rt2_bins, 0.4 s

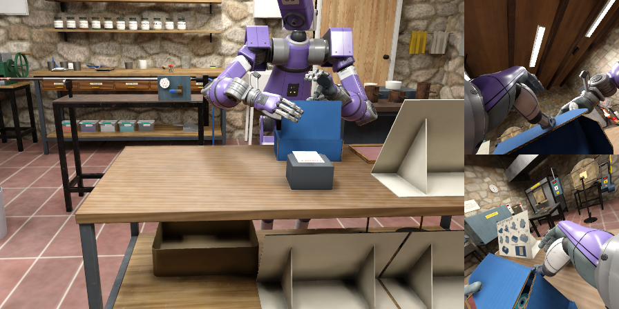R 627 -116 179, -4 88 -48, 98 14 17, 41, tips 15 19 124, 21 75 125, 4 74 125, -13 75 122. L 530 -50 249, 68 -69 -24, -17 17 -97, 64, tips 18 -3 124, 21 -82 125, 4 -82 125, -13 -82 121. Base. Camera 1886 -407 416, -96 6 -29, 6 100 1

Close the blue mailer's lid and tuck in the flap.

0 128 128 128 128 128 128 146 128 128 128 128 128 128 128 128 128 128 128 128 128 128 127 128 128 128 88 126 123 128 128 128 128 128 128 128 128 128 128 128 128 128
